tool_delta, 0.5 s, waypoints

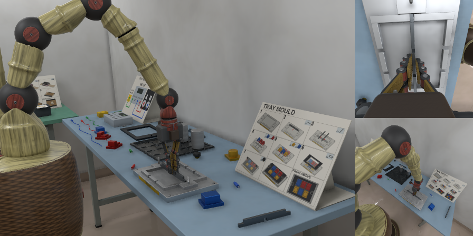R -55 525 1386, -1 100 1, -89 0 -46, 7. Base. Camera 1376, -2 23 97, 100 7 0

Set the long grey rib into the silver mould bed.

R499500509500500500493
